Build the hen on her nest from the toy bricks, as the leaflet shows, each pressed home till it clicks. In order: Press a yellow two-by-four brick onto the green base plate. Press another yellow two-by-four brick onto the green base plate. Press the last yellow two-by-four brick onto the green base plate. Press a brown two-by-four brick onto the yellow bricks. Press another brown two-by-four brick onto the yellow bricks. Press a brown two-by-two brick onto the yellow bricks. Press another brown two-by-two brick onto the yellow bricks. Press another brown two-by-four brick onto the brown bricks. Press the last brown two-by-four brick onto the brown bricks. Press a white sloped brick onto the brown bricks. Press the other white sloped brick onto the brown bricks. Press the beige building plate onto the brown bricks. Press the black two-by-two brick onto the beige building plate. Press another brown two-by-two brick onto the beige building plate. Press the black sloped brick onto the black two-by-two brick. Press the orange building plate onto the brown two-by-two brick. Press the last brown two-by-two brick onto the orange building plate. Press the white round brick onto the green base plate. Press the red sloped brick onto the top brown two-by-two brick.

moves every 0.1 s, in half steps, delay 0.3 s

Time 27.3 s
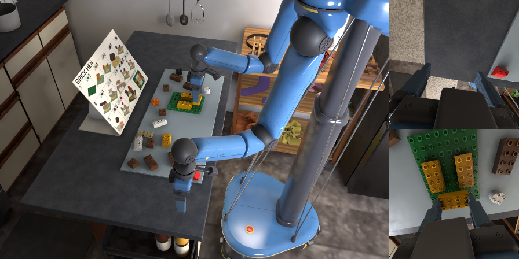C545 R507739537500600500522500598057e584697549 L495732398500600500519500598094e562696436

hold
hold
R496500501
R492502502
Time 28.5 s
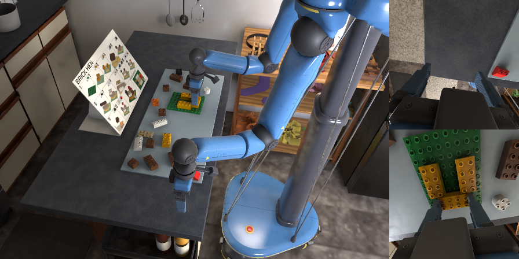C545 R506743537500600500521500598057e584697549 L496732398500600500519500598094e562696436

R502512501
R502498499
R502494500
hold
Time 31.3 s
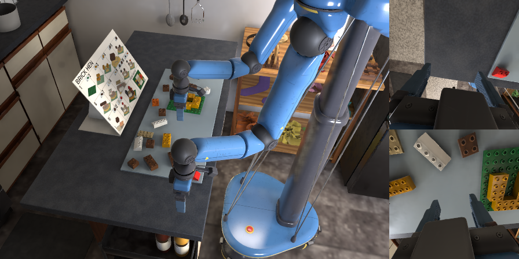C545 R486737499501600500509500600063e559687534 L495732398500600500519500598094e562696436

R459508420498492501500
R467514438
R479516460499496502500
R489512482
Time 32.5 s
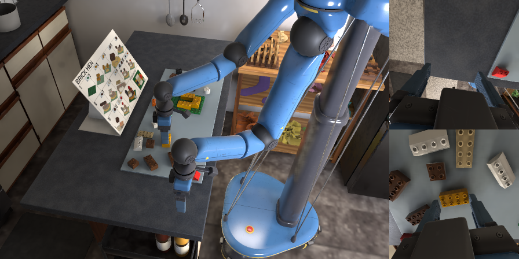C545 R475743477500600500502500600063e542668517 L495732398500600500519500598094e562696436

R500502500
hold
R502500499500500500460
R502500499500500500460
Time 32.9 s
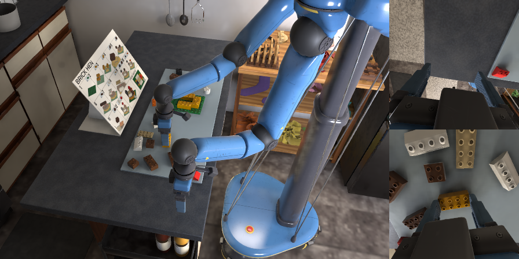C545 R475744477500600500502500600063e542668517 L495732398500600500519500598094e562696436

R500500500499500498460
R501500502500500500460
R500494500500500500490
R500470500500500500490
R500446506500502500490
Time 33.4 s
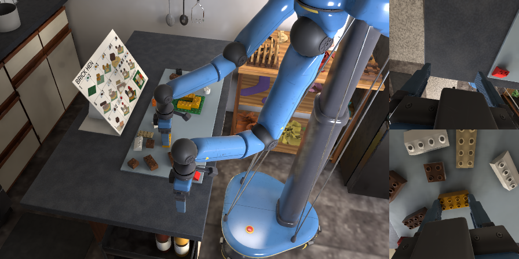C545 R475744477500600500502500600057e542668517 L495732398500600500519500598094e562696436

R506450538500504500500
R508462572500506500500
R510478596500508500500
R511490607499508498500
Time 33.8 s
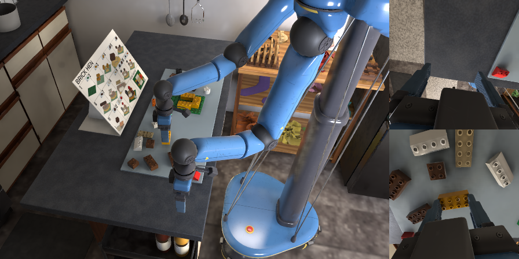C545 R475736480500600500503500600057e545672520 L495732398500600500519500598094e562696436

R510496611501510498500
R510496611502510499500
R512498611502510499500
R512498611502510499500
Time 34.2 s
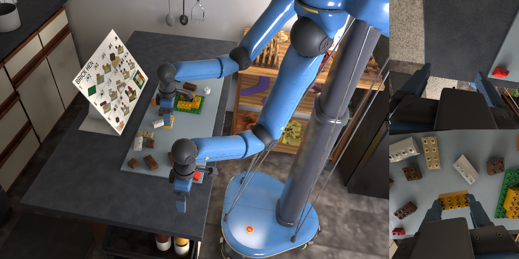C545 R477733499500600499509501600057e551682532 L495732398500600500519500598094e562696436

R510500611502508499500
R511504607500508500500
R510514595500508500500
R507524577502508499500
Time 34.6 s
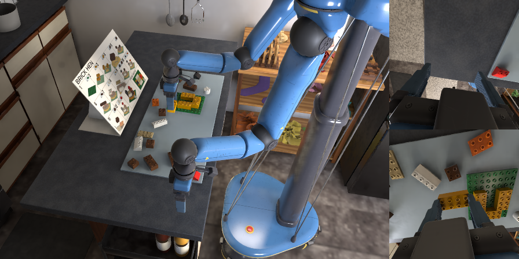C545 R480732526500600500517500599057e557687543 L495732398500600500519500598094e562696436

R505528542
R501526512
R500522500
R499518498
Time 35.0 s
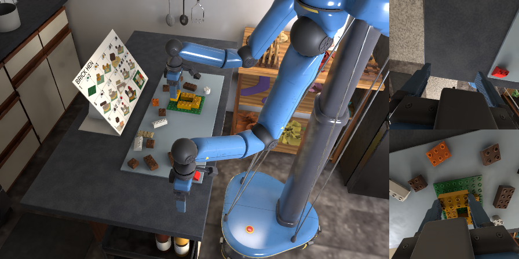C545 R482736542500600500522500598057e561690549 L495732398500600500519500598094e562696436

R500510500
R500504500
hold
hold
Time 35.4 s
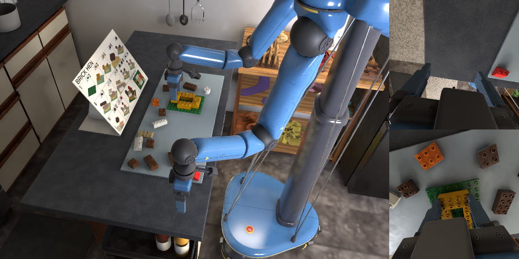C545 R482740542500600500522500598057e561690549 L495732398500600500519500598094e562696436

R504500499500498500500
R506502498
R506506498
R502508499
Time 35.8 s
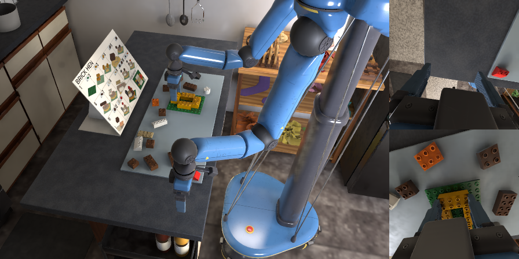C545 R482741543500600500522500598057e561690549 L495732398500600500519500598094e562696436

R500512500
R500518500
R500526500
R500534500
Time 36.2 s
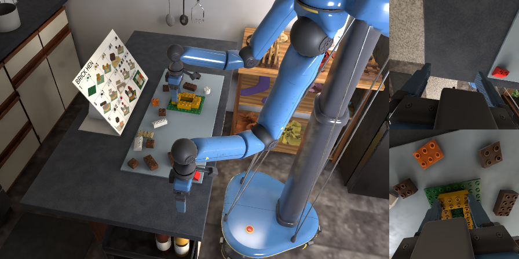C545 R483742542500600500521500598057e562690549 L495732398500600500519500598094e562696436

R500532500
R500528500
R500514500
R502500499
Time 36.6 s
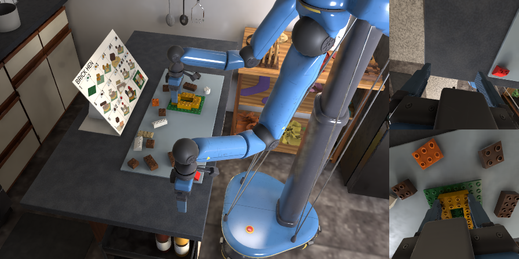C545 R483743542499600500521500598057e562690549 L496732398500600500519500598094e562696436

R502496499
R500496500
hold
hold
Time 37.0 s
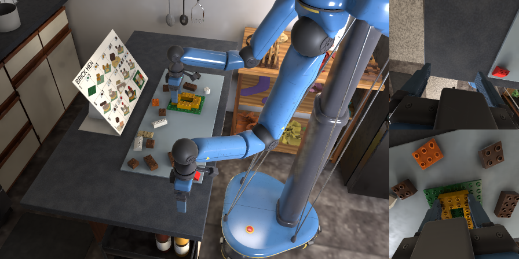C545 R483743542500600500521500598057e562691549 L495733398500600500519500598094e562697436

hold
hold
hold
R500502500
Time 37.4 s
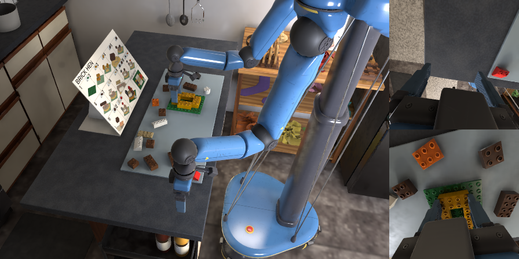C545 R483743542500600500521500598057e562690549 L496732398500600500519500598094e562696436

R502502499500500500510
hold
hold
R500500500
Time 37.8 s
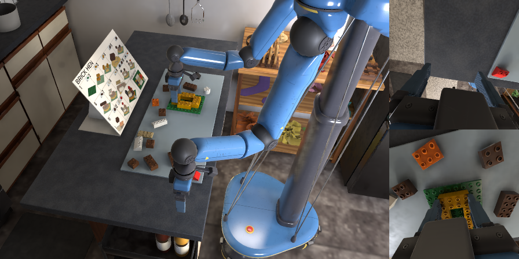C545 R482743542500600500521500598057e562690549 L495732398500600500519500598094e562696436

hold
R500490500
R499480504500500500476
R499474529500504500500
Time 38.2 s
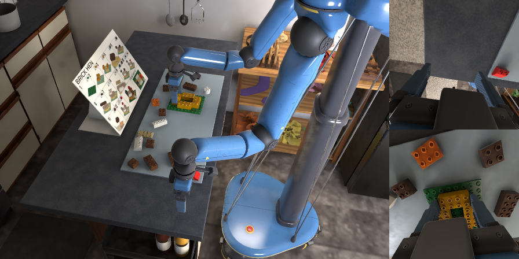C545 R483743542500600500521500598067e562690549 L495732398500600500519500598094e562696436

R499474558500510500500
R495484584500516500500
R493492599500518500500
R492498605500518500500
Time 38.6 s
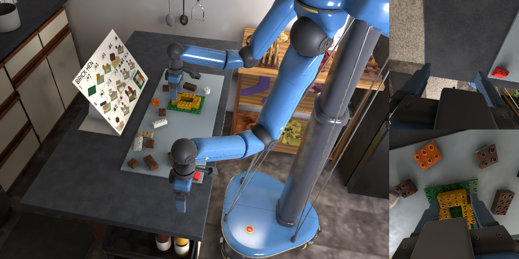C545 R482738549500600500524500597067e562690551 L495732398500600500519500598094e562696436

R494500605500520500500
R494504599500518500500
R494508588502516499500
R497514569502512499500
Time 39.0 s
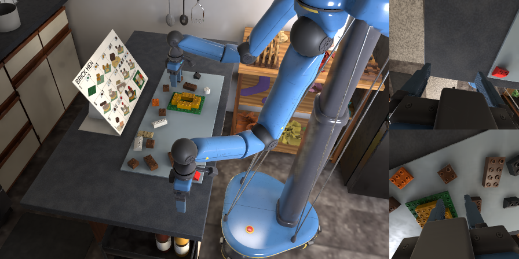C545 R481737571500600499538501592043e559689559 L495732398500600500519500598094e562696436

R497518546500508500500
R500514523500504500500
hold
hold
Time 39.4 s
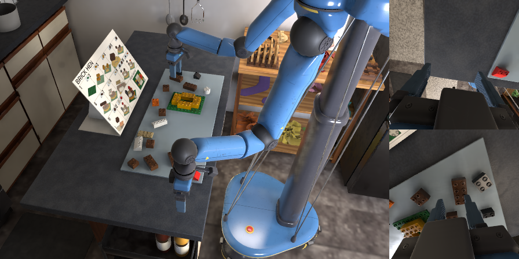C545 R480740586500600499546501589043e557687565 L495732398500600500519500598094e562696436

hold
hold
hold
hold
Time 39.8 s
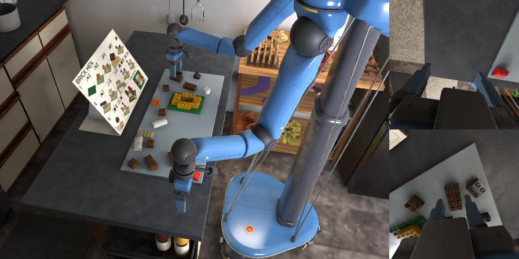C545 R480741587500600499547500588043e557687565 L495732398500600500519500598094e562696436

hold
R501516498
R501532496502502499500
R501532496
R499520498501500502460
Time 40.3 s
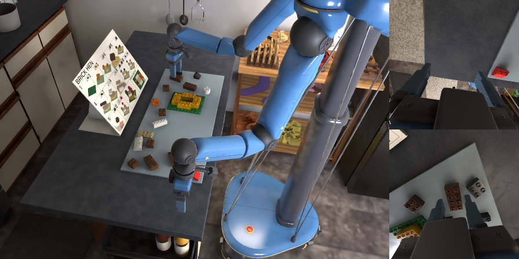C545 R480743587500600500547500588043e557687565 L495732398500600500519500598094e562696436

R500510500500500500460
R501502502500500500460
hold
hold
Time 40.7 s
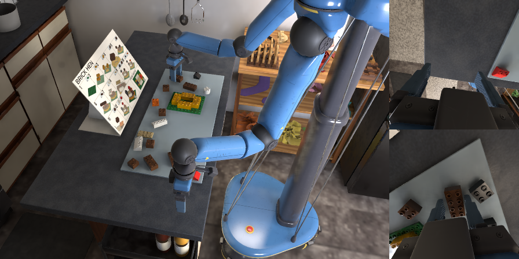C545 R480747587500600500548500588043e557687565 L495732398500600500519500598094e562696436

R500500500500500500469
hold
hold
R500494500
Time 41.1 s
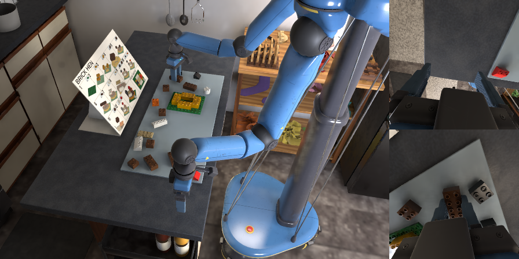C545 R480747587500600500548500588031e557687565 L495732398500600500519500598094e562696436

R500470500
R503448495500504500500
R513448470500522500500
R524462440500544500500
R530478424499558498500
R533488419498562499500
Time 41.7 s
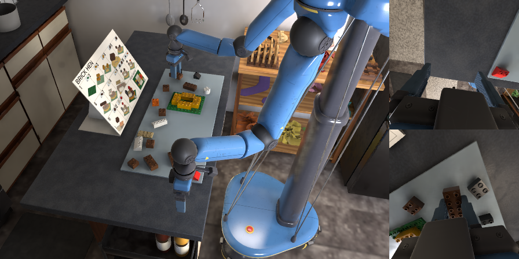C545 R481739584500600500554500584031e558688563 L495732398500600500519500598094e562696436

R532494417498562501500
R532496417500564500500
R533498419499564498500
R533500419498564501500
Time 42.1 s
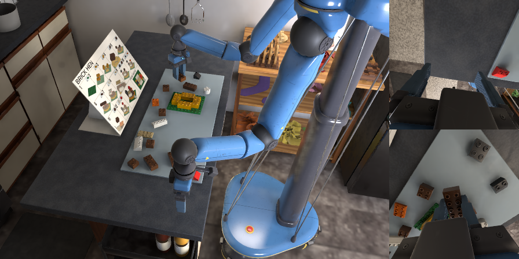C545 R488735567500600500585500552031e566692557 L495732398500600500519500598094e562696436

R531504420498562501500
R530508424500560500500
R525516438500548500500
R518520456498534501500
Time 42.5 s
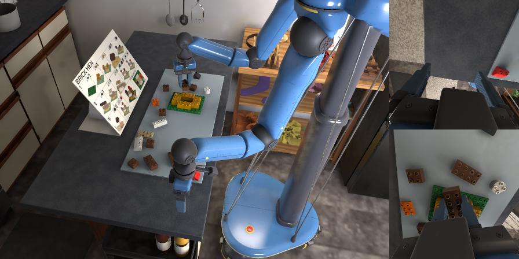C545 R495735549500600500600500506031e573695551 L495732398500600500519500598094e562696436

R509516479498518499500
hold
R500500500500502500500
R500498500
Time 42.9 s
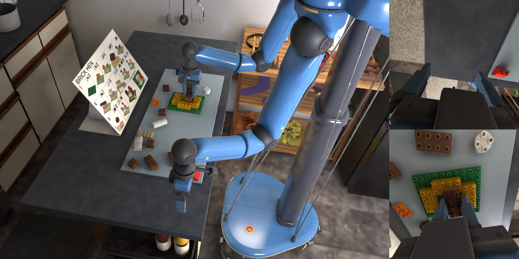C545 R499739539500600500598500479031e576696549 L495732398500600500519500598094e562696436

hold
hold
R500498500500498500500
hold
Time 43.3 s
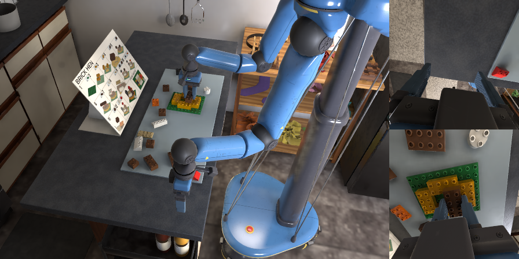C545 R499739539500600500598500478031e576696549 L495732398500600500519500598094e562696436

R499504502
R499508502
R500512500
R502516499
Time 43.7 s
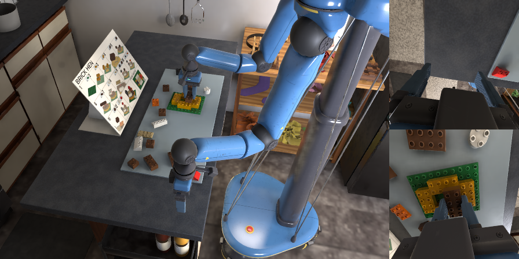C545 R498739539500600500598500479031e576696549 L495732398500600500519500598094e562696436

R502522499
R502524499
R502526499
R502524499
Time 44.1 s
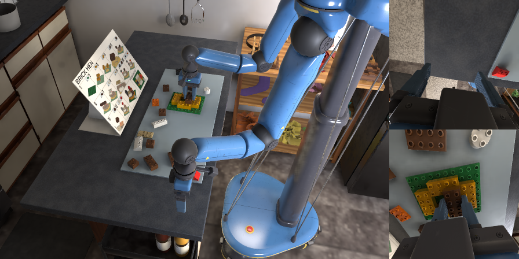C545 R498740539500600500598500479031e576695549 L496732398500600500519500598094e562696436

R502512499
R502500499
R502496499
hold
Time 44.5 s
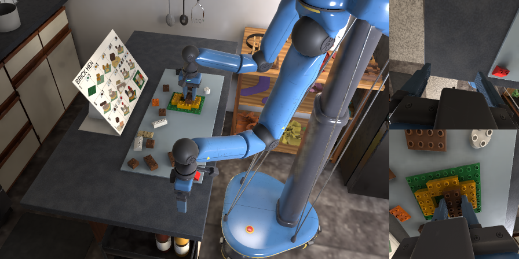C545 R498740539500600500598501479031e576696549 L496732398500600500519500598094e562696436

hold
hold
hold
hold
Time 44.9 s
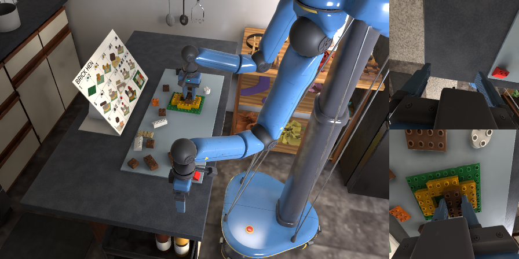C545 R498740539500600500598500479031e576696549 L495732398500600500519500598094e562696436

hold
R498498501
hold
hold
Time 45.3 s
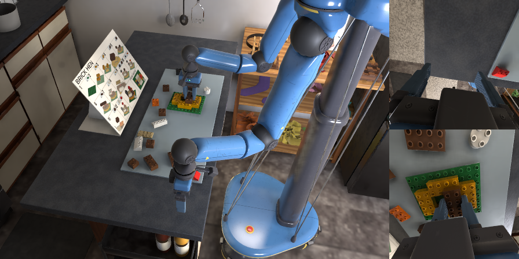C545 R498740539500600500598500479031e576696549 L495732398500600500519500598094e562696436

hold
R500502500
R500504500500500500511
hold
